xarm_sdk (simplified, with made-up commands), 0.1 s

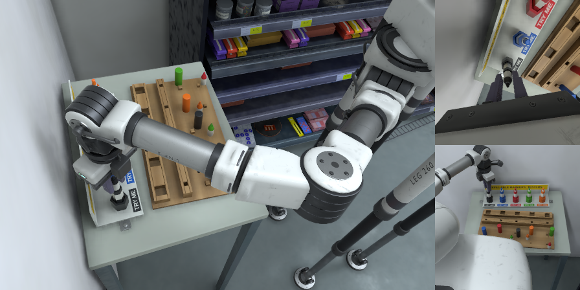R 825 20 115, 0 0 -100, -76 -65 0, 22. Base. Camera 787 392 776, -25 -52 -82, -95 28 11
arm.set_servo_cartesian([825.0, 19.8, 115.3, 180.0, 0.4, -49.7])
arm.set_gripper_position(168)
base.move(0.0, 0.0, 0.0)

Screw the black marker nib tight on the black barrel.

arm.set_servo_cartesian([825.0, 19.8, 115.3, 180.0, 0.4, -43.2])
